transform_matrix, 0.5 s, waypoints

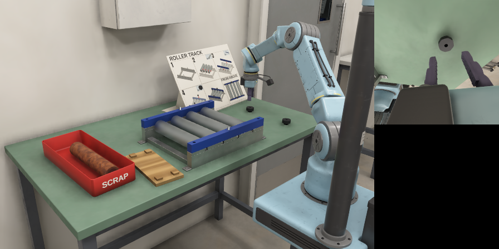R 623 -268 76, -1 -1 -100, 50 -87 0, 45. Base. Camera -399 951 589, 71 -59 -38, -64 -77 -1
matrix: 0.868 0.496 -0.008 0.623 0.496 -0.868 -0.009 -0.268 -0.012 0.004 -1.000 0.076; gripper: 0.045
base: 0.000 0.000 0.000

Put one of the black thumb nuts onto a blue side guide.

matrix: 0.864 0.504 -0.001 0.622 0.504 -0.864 -0.015 -0.269 -0.009 0.012 -1.000 0.060
